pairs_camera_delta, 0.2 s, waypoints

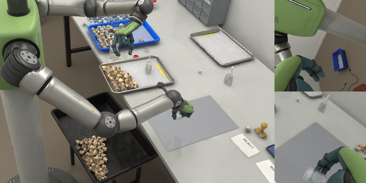R 193 114 1643, -15 67 73, 81 -34 47, 26, tips 15 26 124, 23 67 125, 6 67 124, -9 41 57, -21 40 52. L -58 -171 1538, 4 98 21, 91 -12 39, 41, tips 15 -19 124, 24 -75 125, 6 -75 126, -10 -40 66, -21 -40 60. Camera 1233, 8 -75 -65

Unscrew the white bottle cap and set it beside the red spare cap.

R: position x=-35 y=-28 z=-23 rotation rx=+7.9 ry=+1.0 rz=+6.8 grip=-15 thumb thumb_x=+2 thumb_y=+17 thumb_z=-5 index index_x=-1 index_y=-10 index_z=-3 middle middle_x=+0 middle_y=-7 middle_z=-2 ring ring_x=-1 ring_y=+1 ring_z=-1 little little_x=+0 little_y=+0 little_z=+0 | L: position x=+0 y=+0 z=+0 grip=+1 thumb thumb_x=+0 thumb_y=+0 thumb_z=+0 index index_x=+0 index_y=+0 index_z=+0 middle middle_x=+0 middle_y=+0 middle_z=+0 ring ring_x=+0 ring_y=+0 ring_z=+0 little little_x=+0 little_y=+0 little_z=+0
